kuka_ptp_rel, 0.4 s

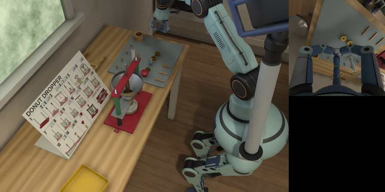R joints 38 43 62 7 68 -130, 484 -386 156, 0 1 -100, 1 100 1, 18, tips 0 -17 132, 15 8 131, -15 8 132. Torso joints 229. Base. Camera 86 862 1120, 24 -60 -77, -93 -37 0

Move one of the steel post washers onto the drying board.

PTP_REL {A1 -0.62, A2 7.45, A3 1.96, A4 0.48, A5 -9.48, A6 -0.42}
GRIP(3.3)
